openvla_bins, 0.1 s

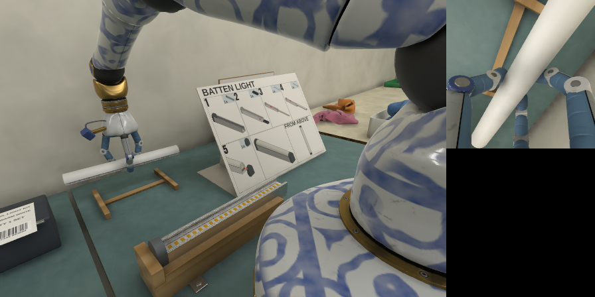R -266 41 656, 3 92 39, -55 -31 78, 37, tips 0 -28 147, 22 14 146, -21 14 146. Base. Camera 351, -5 -92 -38

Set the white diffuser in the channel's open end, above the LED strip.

136 117 117 130 147 141 40 128 128 128 128 127 128 128 127 128 128 128 128
